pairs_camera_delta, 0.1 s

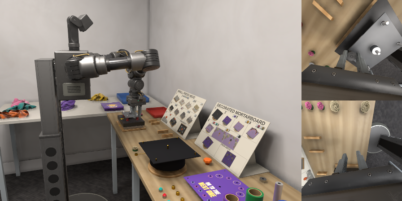R -90 99 1497, -1 97 23, -84 12 -53, 29. L -139 74 1831, -2 97 23, -66 16 -73, 28. Base. Camera 611, 1 -97 -23

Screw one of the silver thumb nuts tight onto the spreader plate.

R: position x=+0 y=-1 z=+0 | L: position x=+0 y=+0 z=+0 rotation rx=-0.4 ry=+29.1 rz=+6.9 grip=-28
